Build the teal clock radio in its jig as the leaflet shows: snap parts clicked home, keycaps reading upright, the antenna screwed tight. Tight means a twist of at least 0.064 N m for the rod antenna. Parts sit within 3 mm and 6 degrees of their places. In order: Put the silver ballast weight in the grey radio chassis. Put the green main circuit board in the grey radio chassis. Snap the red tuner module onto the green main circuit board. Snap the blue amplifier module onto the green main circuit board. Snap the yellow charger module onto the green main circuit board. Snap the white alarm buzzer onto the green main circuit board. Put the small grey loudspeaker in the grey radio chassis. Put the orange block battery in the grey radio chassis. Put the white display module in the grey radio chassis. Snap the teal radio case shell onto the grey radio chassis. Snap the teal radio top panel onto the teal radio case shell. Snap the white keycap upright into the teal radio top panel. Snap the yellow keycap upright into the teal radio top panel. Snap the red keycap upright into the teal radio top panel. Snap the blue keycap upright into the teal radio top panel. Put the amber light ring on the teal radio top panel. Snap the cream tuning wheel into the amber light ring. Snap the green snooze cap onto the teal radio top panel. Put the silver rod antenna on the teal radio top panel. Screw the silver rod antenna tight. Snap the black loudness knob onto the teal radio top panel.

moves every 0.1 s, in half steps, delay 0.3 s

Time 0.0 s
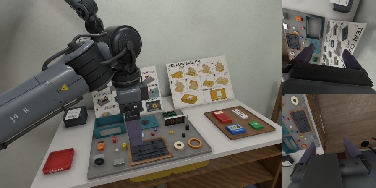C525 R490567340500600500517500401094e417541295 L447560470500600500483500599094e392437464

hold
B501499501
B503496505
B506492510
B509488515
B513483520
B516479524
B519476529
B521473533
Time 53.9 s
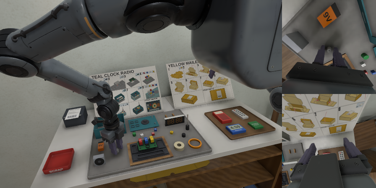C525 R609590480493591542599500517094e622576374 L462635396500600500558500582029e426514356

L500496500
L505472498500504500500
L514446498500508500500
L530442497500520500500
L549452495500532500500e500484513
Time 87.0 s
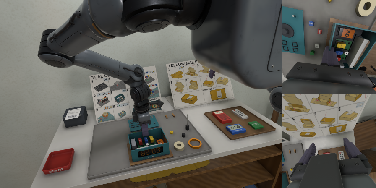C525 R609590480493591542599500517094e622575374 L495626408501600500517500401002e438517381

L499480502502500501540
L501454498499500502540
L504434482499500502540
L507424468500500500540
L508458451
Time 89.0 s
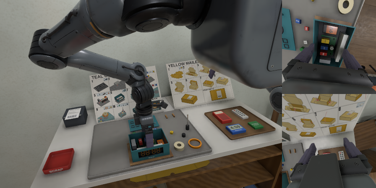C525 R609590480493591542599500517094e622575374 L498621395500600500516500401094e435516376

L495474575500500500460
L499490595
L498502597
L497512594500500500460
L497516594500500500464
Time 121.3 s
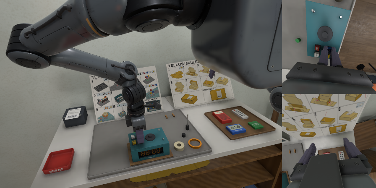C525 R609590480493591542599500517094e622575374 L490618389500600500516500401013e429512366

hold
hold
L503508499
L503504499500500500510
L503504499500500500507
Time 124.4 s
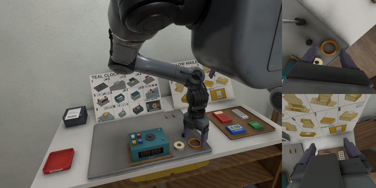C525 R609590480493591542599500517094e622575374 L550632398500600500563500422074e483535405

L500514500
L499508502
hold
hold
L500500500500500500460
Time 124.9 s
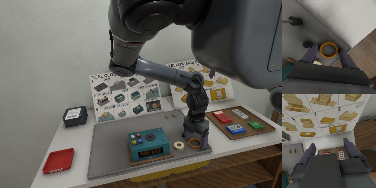C525 R609590480493591542599500517094e622575374 L550637397500600500563500422074e483537404

L500500500500500500460
L500500500500500500460
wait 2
L500500500500500500460
L500500500500500500490
L500500500500500500490
L500496500500500500490
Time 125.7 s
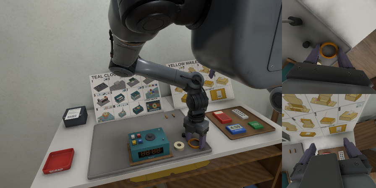C525 R609590480493591542599500517094e622575374 L550637398500600500563500422057e483537404

L498474499
L491450500
L469436501
L444432497500500500500e447440513
L424438497e434426508
L415448497e425436491
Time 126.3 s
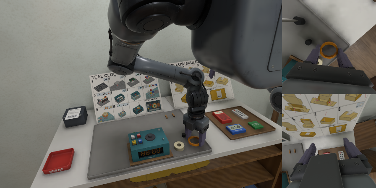C525 R609590480493591542599500517094e622575374 L550631397500600500563500422057e481535405

L411456495
L410464494
L407472495
L405482495
L407496495
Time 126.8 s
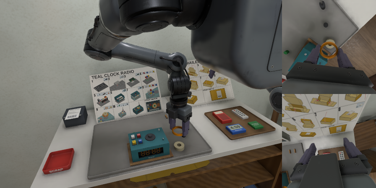C525 R609590480493591542599500517094e622575374 L530616397500600500563500422057e462519403

L418512496
L444526497
L471530500
L491520500
L497508501
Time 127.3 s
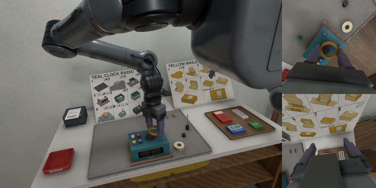C525 R609590480492591542599500517094e622575374 L505612395500600500563500422057e439511385

hold
hold
L499504502
L499508502
L502514501
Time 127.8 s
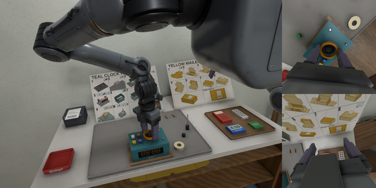C525 R609590480493591542599500517094e622575374 L501617395500600500563500422057e437512381

L502516501
L500510500
hold
L500502500
hold
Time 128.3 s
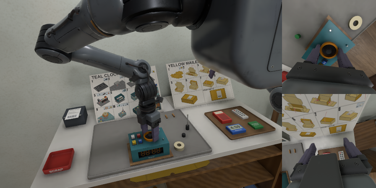C525 R609590480493591542599500517094e622575374 L501620395500600500563500422057e437514381

L500500500
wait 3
L500500500500500500510
L500500500500500500508
hold
hold
L500498500
L504478500500496500500
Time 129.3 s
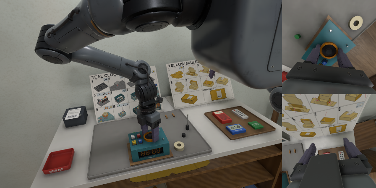C525 R609590480493591542599500517094e622575374 L501620395500600500563500422057e437514381

L511452501500490500497
L524440500500480500500
L540442499500470500500
L550454497499466502500
L550470497499464502500e547490556
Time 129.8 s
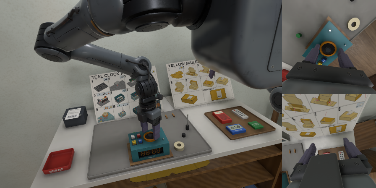C525 R609590480493591542599500517094e622575374 L502615395500600500565500424062e437512382

L550486497500464500500e548484556
L549498499500464500500e549494550
L550510497500464500500e549514541
L550522497500464500500e548526534
L550542497500464500500
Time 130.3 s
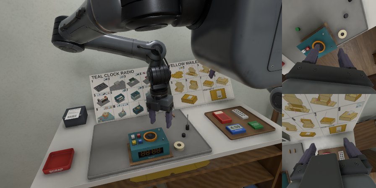C525 R609590480493591542599500517094e622575374 L514604395500600500586500448062e446508394

L547560498500464500500
L538578498500472500500
L527588500500480500500
L514576498501488498500e512558479
L505556498
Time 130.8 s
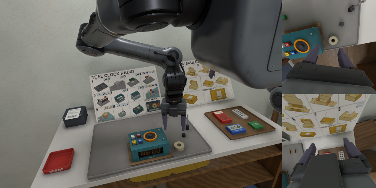C525 R609590480493591542599500517094e622575374 L528613394500600500598500480062e460517403

L500532500
L499510502500500500500
hold
hold
L498512499
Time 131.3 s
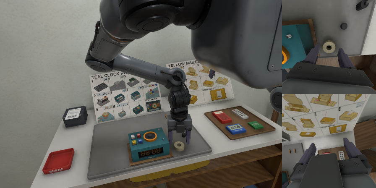C525 R609590480493591542599500517094e622575374 L532630394500600500600500490062e465529400

L500524500
L501524498
L500516500
hold
hold
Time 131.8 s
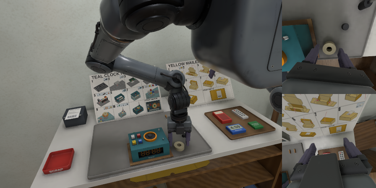C525 R609590480493591542599500517094e622575374 L532633394500600500600500490062e465531399

hold
L502500501500500500460
L500500500500500500460
L500500500500500500460
hold
L500500500500500500460
L500500500500500500460
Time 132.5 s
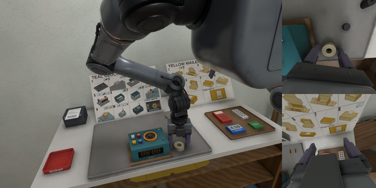C525 R609590480493591542599500517094e622575374 L532635394500600500600500490062e465532399

L500500500500500500490
L500500500500500500490
L500488500500500500490
L500464500
L495438502
L488418501
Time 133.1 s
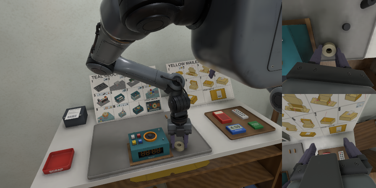C525 R609590480493591542599500517094e622575374 L532635394500600500600500490044e465532399

L475414501
L454422503e457430502
L433438501e442420488
L417460502e426438460
L412482502e419462437
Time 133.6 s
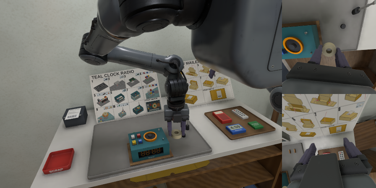C525 R609590480493591542599500517094e622575374 L528616394500600500600500490044e460523400

L415502502e422488423
L430514502e442498432
L453522502
L475520501
L491510500
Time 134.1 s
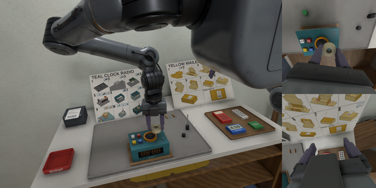C525 R609590480493591542599500517094e622575374 L506609395500600500600500490044e441509388

L497502501
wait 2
L500502500
L500508500
L500510500
L500510500
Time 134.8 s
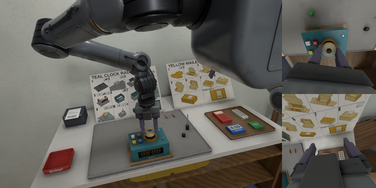C525 R609590480493591542599500517094e622575374 L501612395500600500600500490044e436510381

L500512500
L500512500
L500512500
L500510500
L500510500
